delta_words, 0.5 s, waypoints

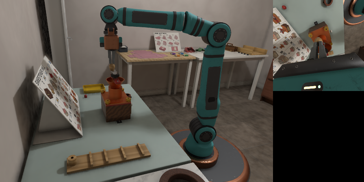R -119 246 958, 6 98 -19, 99 -3 16, 6. Base. Camera 506, 2 39 92, 100 -4 0

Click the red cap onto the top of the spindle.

R left 1 up 13 tipaway 2 open 2 B500500500
